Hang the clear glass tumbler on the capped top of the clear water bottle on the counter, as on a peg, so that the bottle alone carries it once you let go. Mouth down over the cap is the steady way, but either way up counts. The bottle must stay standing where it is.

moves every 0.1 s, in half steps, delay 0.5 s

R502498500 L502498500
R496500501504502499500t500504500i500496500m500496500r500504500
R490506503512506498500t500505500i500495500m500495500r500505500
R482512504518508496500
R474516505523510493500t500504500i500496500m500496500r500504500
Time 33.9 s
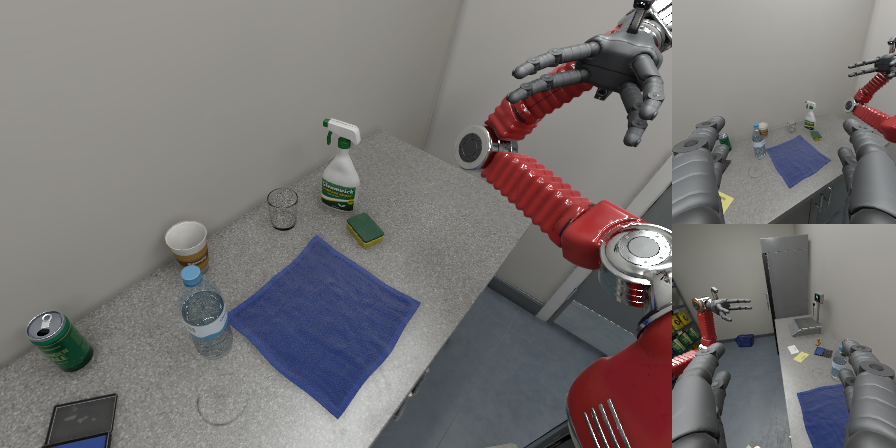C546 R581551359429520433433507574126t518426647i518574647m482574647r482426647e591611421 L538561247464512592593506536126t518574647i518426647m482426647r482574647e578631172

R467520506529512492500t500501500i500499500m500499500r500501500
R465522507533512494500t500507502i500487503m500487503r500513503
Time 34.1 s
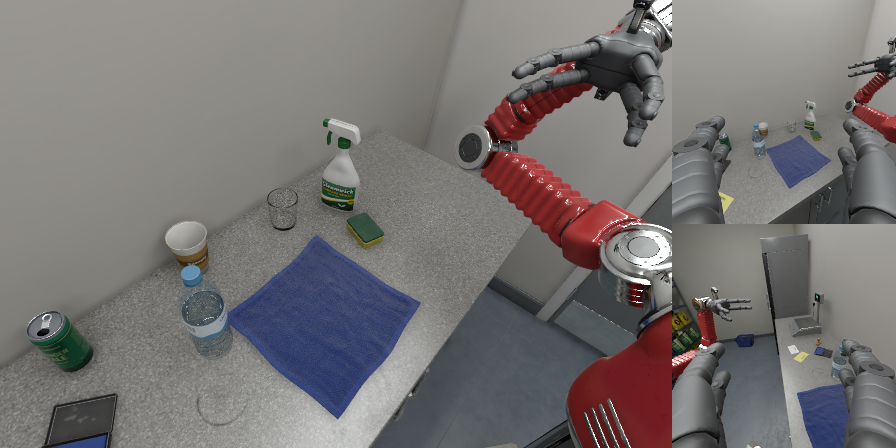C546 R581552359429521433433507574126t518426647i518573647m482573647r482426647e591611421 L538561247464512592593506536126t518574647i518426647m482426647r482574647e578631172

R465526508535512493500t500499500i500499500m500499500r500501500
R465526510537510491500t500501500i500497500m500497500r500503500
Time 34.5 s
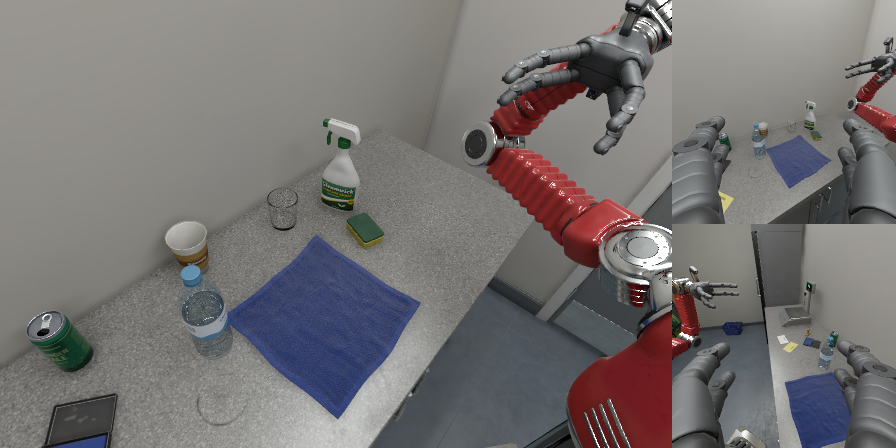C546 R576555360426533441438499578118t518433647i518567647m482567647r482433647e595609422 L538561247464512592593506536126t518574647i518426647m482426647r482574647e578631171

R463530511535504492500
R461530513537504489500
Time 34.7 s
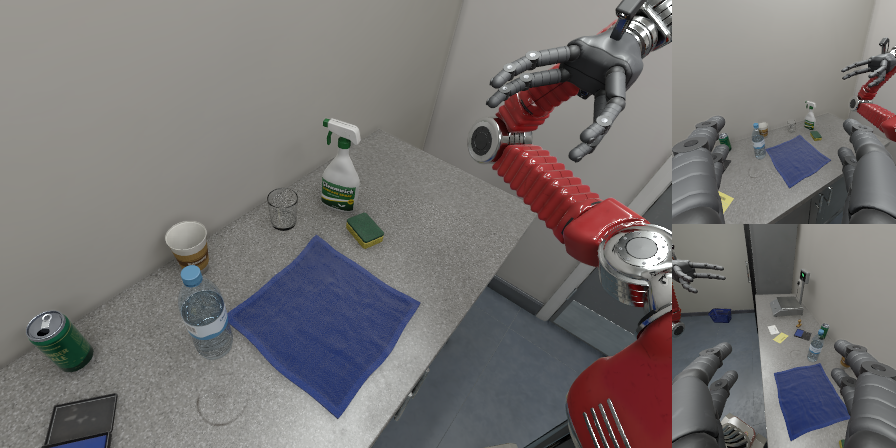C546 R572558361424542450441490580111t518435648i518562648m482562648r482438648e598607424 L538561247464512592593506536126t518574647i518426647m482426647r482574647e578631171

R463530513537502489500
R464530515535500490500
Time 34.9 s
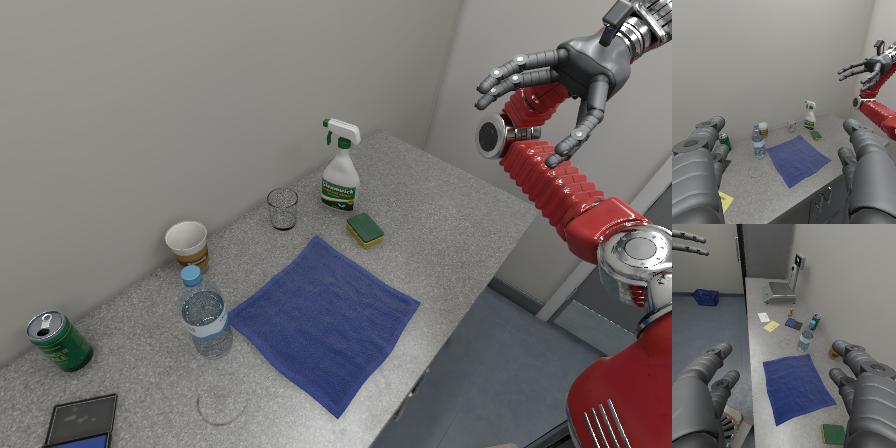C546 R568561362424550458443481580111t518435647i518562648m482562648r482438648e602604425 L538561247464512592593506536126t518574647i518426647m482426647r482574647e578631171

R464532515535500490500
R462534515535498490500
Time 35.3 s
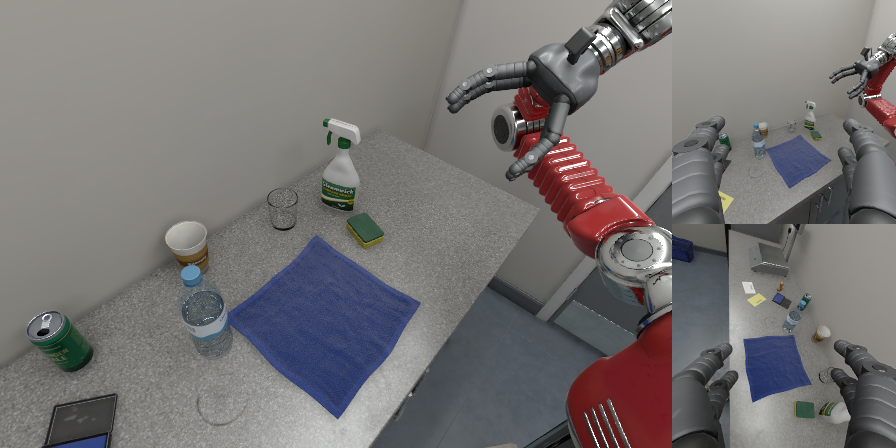C546 R560569365428565476443464574114t518434647i518565647m482565647r482435647e608598426 L538561247464512592593506536126t518574647i518426647m482426647r482574647e578631171

R462538519535494488500
R462538519535494488500
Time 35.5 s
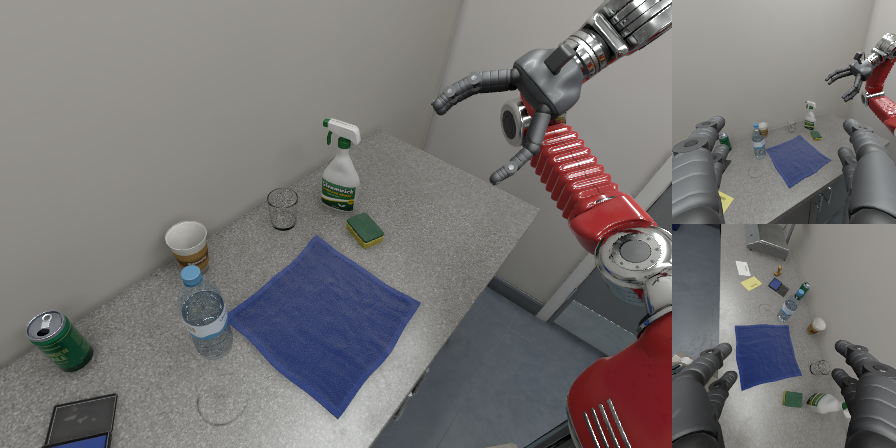C546 R556572367430570485442457569115t518434646i518565647m482565647r482435647e612595426 L538561247463512592593506536126t518574647i518426647m482426647r482574647e578631171

R462538519533492488500
R462540521535490488500
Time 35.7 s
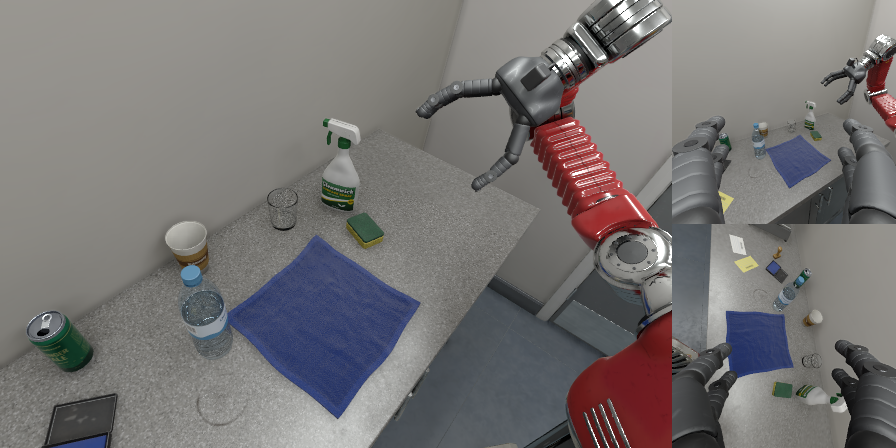C546 R552577369434574493439451562115t518434646i518565647m482565647r482435647e614591426 L538561247463512592593506536126t518574647i518426647m482426647r482574647e578631171

R461542523534490486500
R463542523532490486500
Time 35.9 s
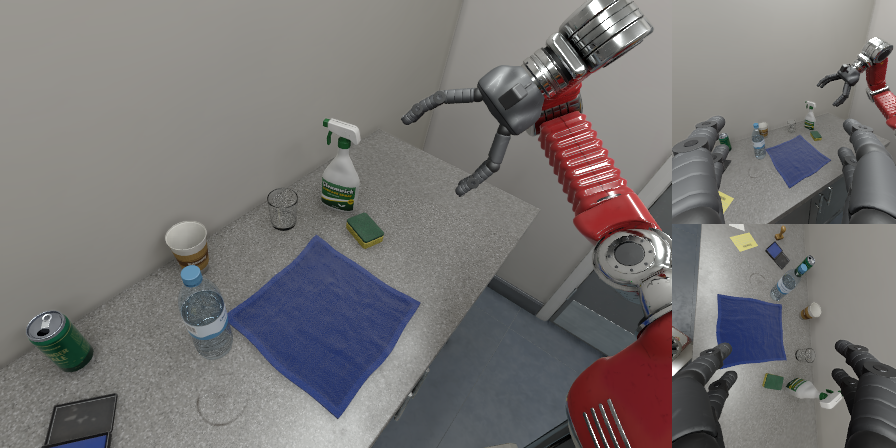C546 R547581371437578502435446554115t518434646i518565647m482565647r482435647e616587426 L538561247463512592593506536126t518574647i518426647m482426647r482574647e578631171

R463542523530488486500
R461544525530486486500
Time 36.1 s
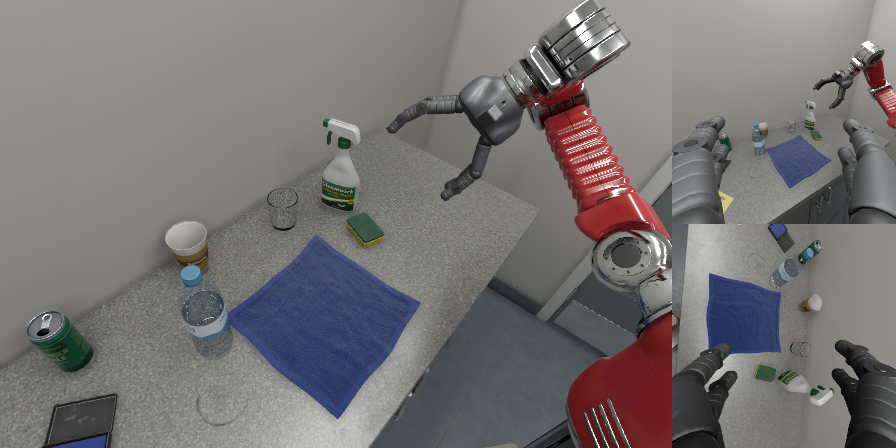C546 R543585373441580511432443546115t518434646i518565647m482565647r482435647e617582425 L538561247463512592593506536126t518574647i518426647m482426647r482574647e578631171

R461546527530486486500
R463546527530486486500
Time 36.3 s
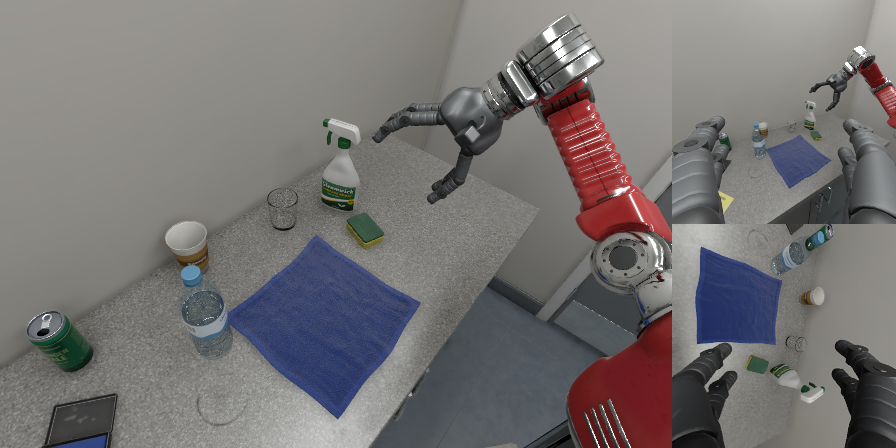C546 R539590376444581519427442535115t518434646i518565647m482565647r482435647e617579424 L538561247463512592593506536126t518574647i518426647m482426647r482574647e578631171

R461546529530486486500
R460550531532484486500
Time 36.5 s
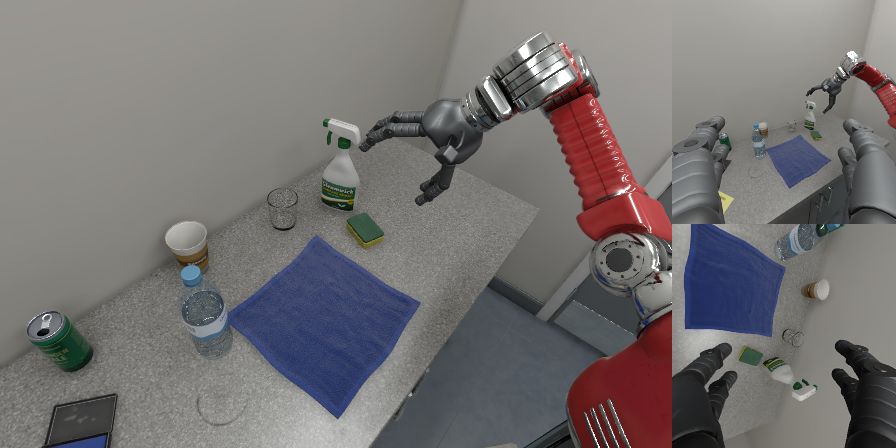C546 R535595379448581526422442526115t518434646i518565647m482565647r482435647e616575422 L538561247463512592593506536126t518574647i518426647m482426647r482574647e578631171

R462550531530484486500
R462550533530484486500
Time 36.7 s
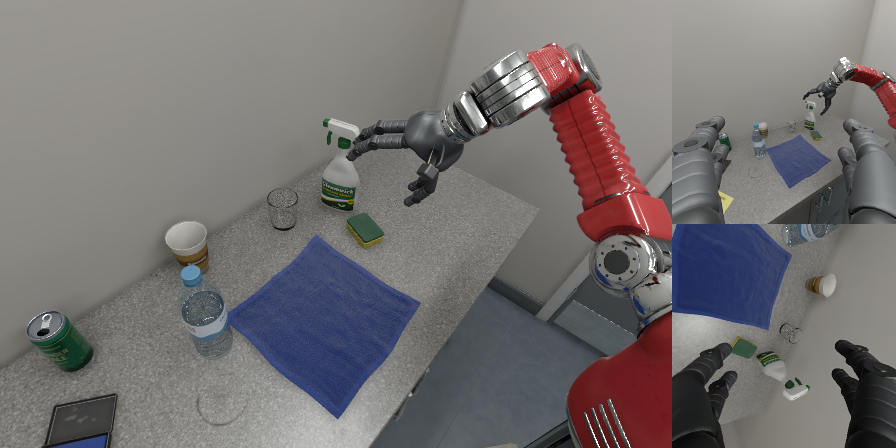C546 R531600382451581533418444515115t518434646i518565647m482565647r482435647e615572421 L538561247463512592593506536126t518574647i518426647m482426647r482574647e578631171

R460552535530484486500e464492486
R460556537530482486500e460498487
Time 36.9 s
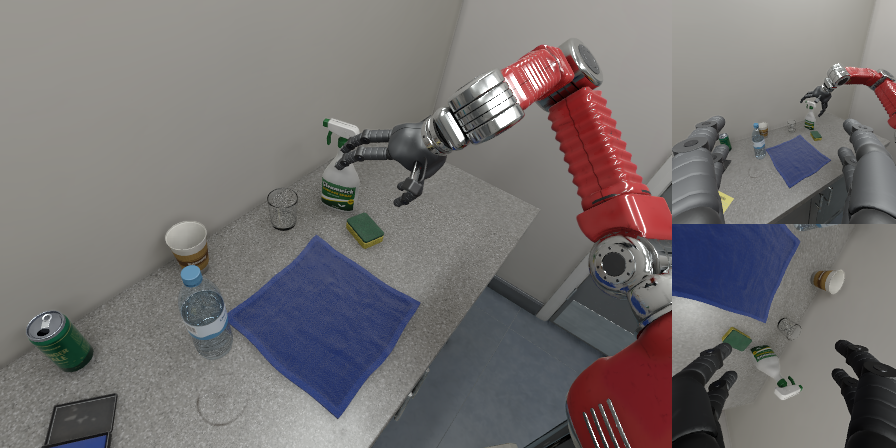C546 R527605385454579540415448504115t518434646i518565647m482565647r482435647e612569419 L538561247463512592593506536126t518574647i518426647m482426647r482574647e578631171

R458558538529482486500e460500487
R459556540529482488500
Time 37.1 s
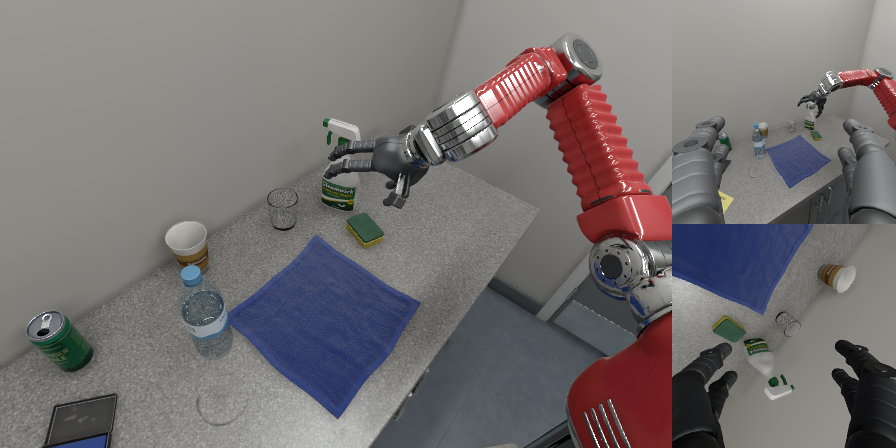C546 R522610388455577546412453494115t518434646i518565647m482565647r482435647e609567418 L538561247463512592593506536126t518574647i518426647m482426647r482574647e578631171

R459558541529484488500
R459562545531482488500
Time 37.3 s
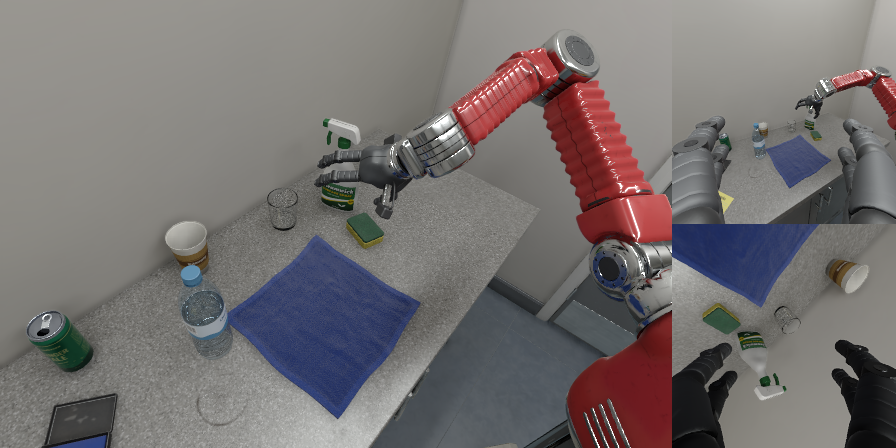C546 R518616392457573552410459483115t518434646i518565647m482565647r482435647e606565416 L538561247463512592593506536126t518574647i518426647m482426647r482574647e578631171

R458564548531482490500
R458564550529482492500
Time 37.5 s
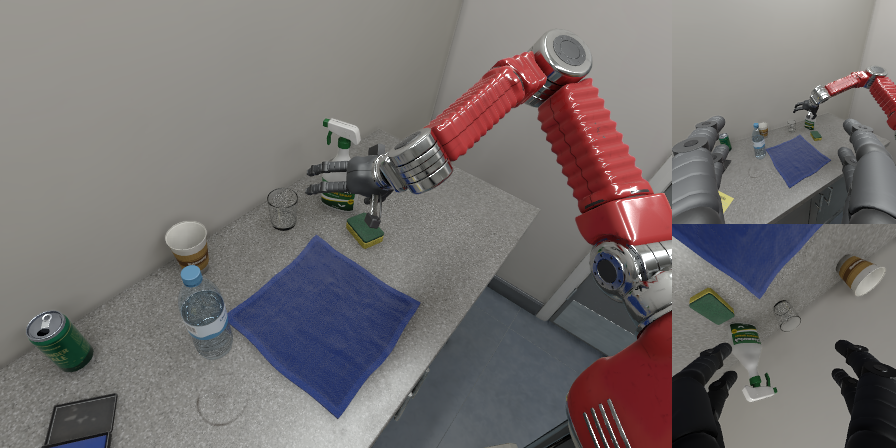C546 R513622396457570557410466473115t518434646i518565647m482565647r482435647e601564414 L538561247463512592593506536126t518574647i518426647m482426647r482574647e578631171

R458562550527484493500
R462558547526484495500e456530489
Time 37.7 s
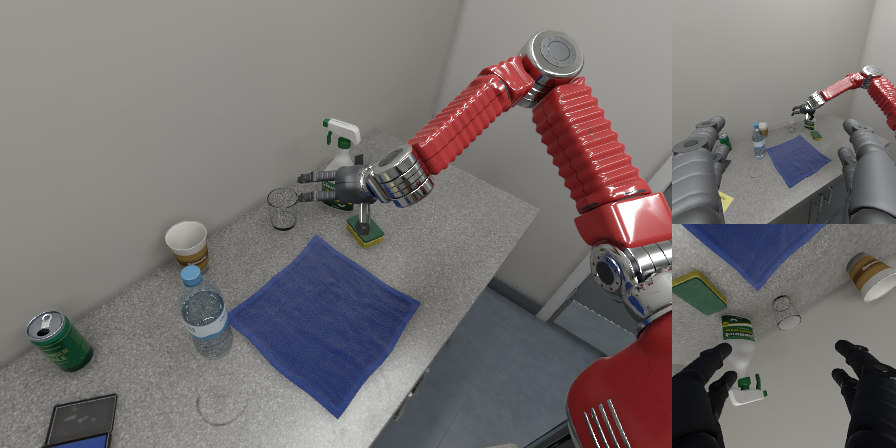C546 R509628401457565562410474465115t518434646i518565647m482565647r482435647e597564413 L538561247463512592593506536126t518574647i518426647m482426647r482574647e578631171

R469548540520486497500
R478536531514490498500
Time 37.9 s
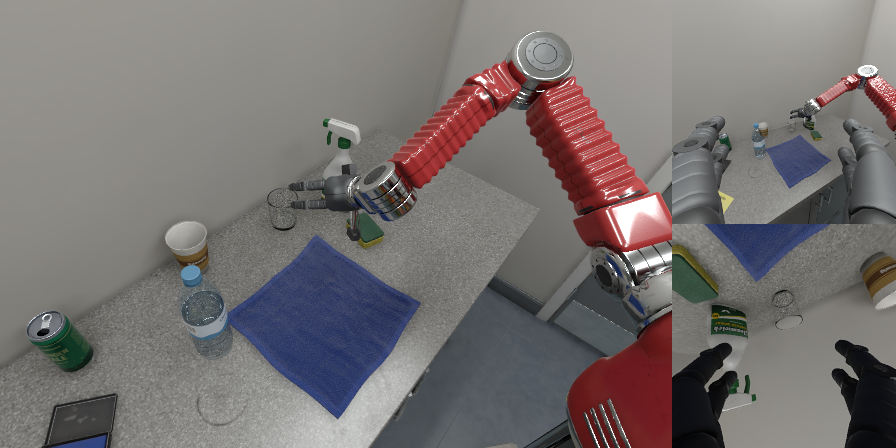C546 R505633404456562565411480459115t518434646i518565647m482565647r482435647e592564410 L538561247463512592593506536126t518574647i518426647m482426647r482574647e578631171

R488518520
R497506506502498502500
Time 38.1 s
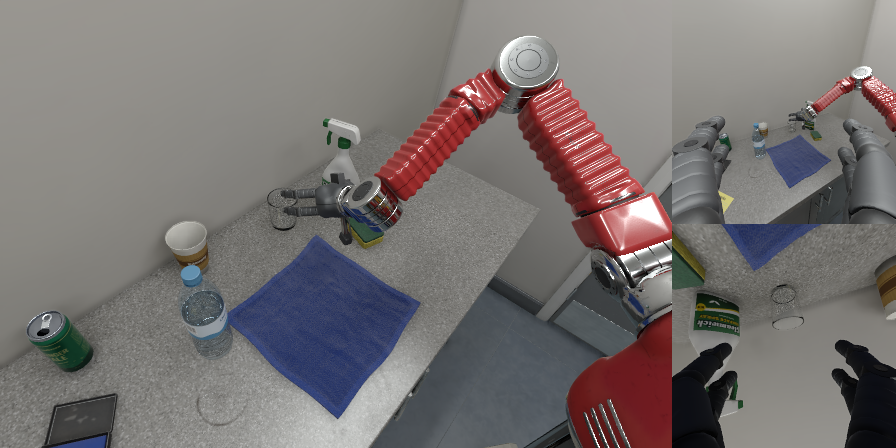C546 R499642411453554570414490450115t518434646i518565647m482565647r482435647e587566408 L538561247463512592593506536126t518574647i518426647m482426647r482574647e578631171

hold
hold
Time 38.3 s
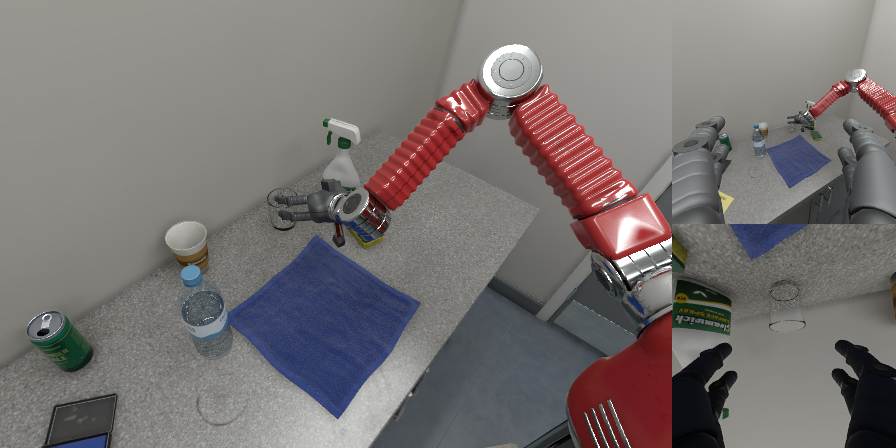C546 R495648416450549572417497444115t518434646i518565647m482565647r482435647e581568407 L538561247463512592593506536126t518574647i518426647m482426647r482574647e578631171

R500496500500500500500
R500496500
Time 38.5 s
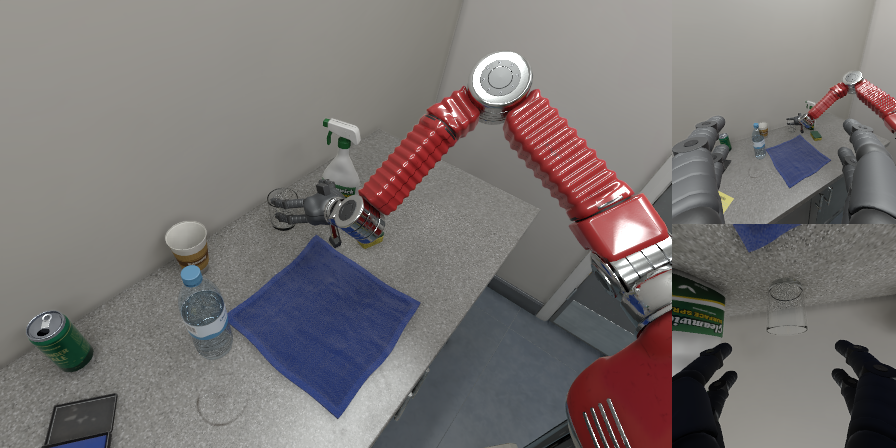C546 R493652419449546572419500442115t518434646i518565647m482565647r482435647e579571406 L538561247463512592593506536126t518574647i518426647m482426647r482574647e578631171

R500500502t500504500i500499499m500499499r500501499
R493514511t500507500i500496499m500496499r500504499
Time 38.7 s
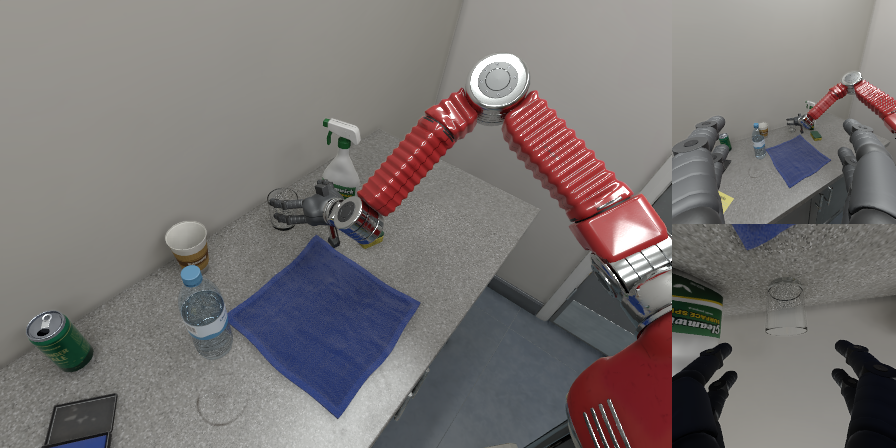C546 R492652419448545572419500441115t518434646i518565647m482565647r482435647e578571406 L538561247463512592593506536126t518574647i518426647m482426647r482574647e578631171

R484532520i500496500m500496500r500504500
R477548527i500495500m500495500r500505500
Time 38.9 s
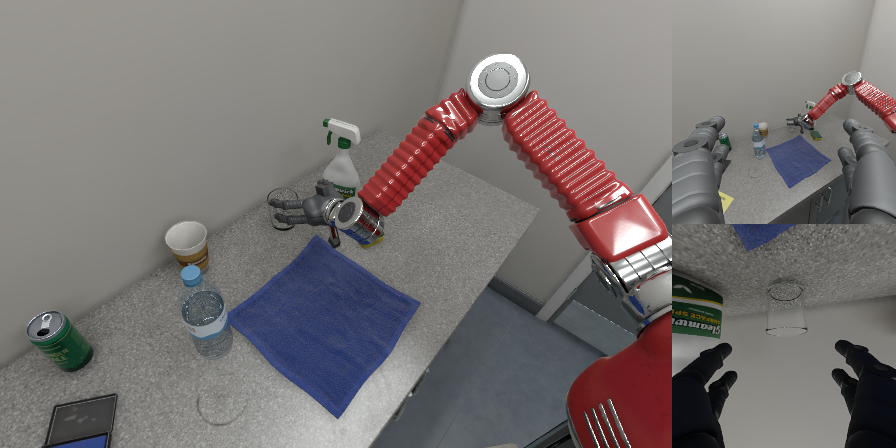C546 R492652419448545572419500441115t518434646i518565647m482565647r482435647e578572406 L538561247464512592593506536126t518574647i518426647m482426647r482574647e578631171

R474556532i500494500m500494500r500506500
R472558536500500500500t500501500
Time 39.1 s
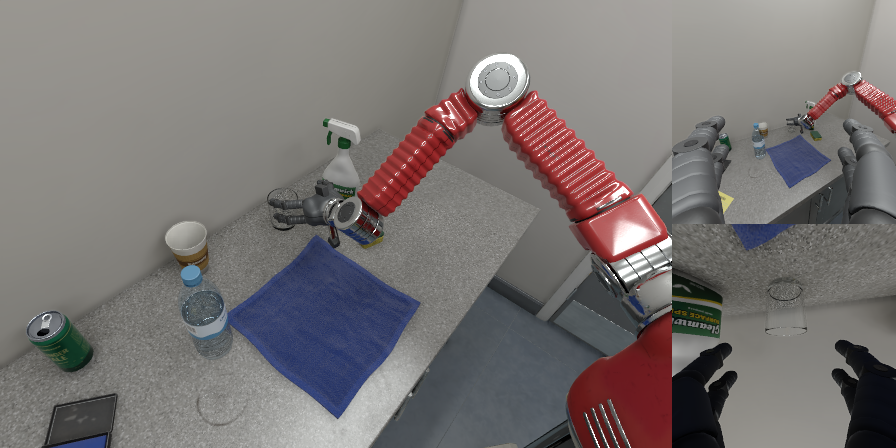C546 R492652419448545572419500441115t518434646i518565647m482565647r482435647e578572406 L538561247464512592593506536126t518574647i518426647m482426647r482574647e578631171

R471552538t500502500e470540490
R474538534t500501500e479536495
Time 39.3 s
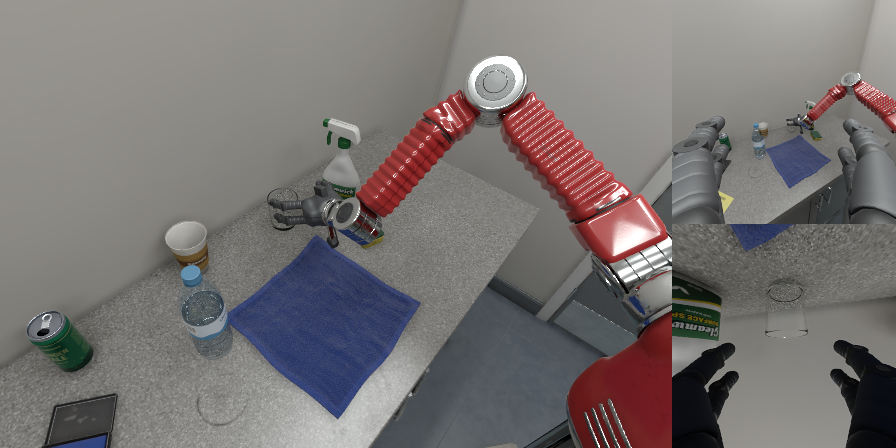C546 R491655421448545572419500442107t518439646i518563646m482563646r482437646e577572406 L538561247464512592593506536126t518574647i518426647m482426647r482574647e578631171

R481526529t500503501i500492501m500492501r500508501
R487516522t500500501i500499500m500499500r500501500
